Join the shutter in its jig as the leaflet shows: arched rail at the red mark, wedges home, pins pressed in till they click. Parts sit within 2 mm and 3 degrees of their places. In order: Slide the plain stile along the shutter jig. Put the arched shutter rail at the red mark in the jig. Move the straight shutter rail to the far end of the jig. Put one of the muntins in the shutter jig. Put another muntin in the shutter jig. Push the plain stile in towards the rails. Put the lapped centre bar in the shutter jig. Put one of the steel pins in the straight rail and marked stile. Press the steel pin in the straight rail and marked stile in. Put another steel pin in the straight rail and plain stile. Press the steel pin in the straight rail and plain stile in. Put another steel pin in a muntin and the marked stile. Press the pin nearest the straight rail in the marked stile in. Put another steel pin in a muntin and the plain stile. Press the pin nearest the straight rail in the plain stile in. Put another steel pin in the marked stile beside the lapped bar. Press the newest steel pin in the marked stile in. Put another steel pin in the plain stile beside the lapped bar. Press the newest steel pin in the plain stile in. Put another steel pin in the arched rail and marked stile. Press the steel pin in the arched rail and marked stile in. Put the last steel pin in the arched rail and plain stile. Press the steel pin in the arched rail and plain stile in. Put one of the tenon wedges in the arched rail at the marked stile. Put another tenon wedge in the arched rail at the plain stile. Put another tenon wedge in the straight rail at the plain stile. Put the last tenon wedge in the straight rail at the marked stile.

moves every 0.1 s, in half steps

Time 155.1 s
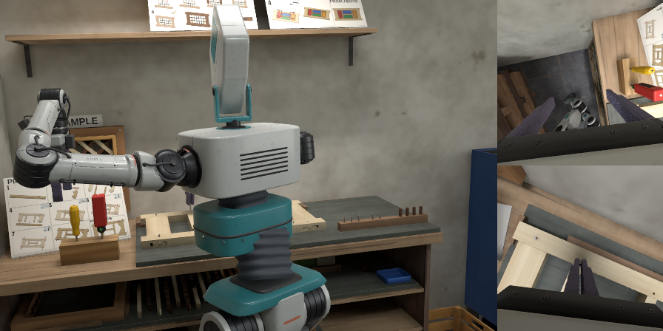C511 R433629747490598518588500547005e511565710 L365578591500600500483500599128e377544524

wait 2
R500502500
R500504500
R500508500
R500510500
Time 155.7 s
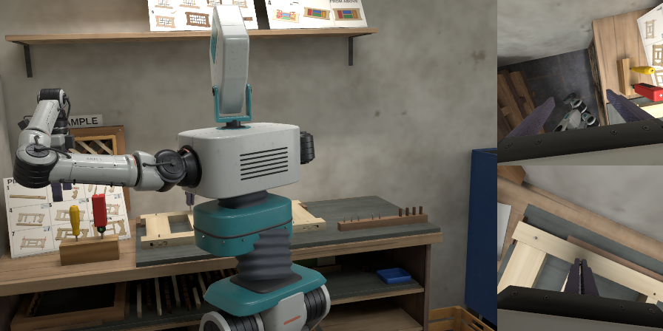C511 R433630747490598518588500547005e511565710 L365578591500600500483500599128e377544524

R500510500
R500510500
R500510500
R500510500
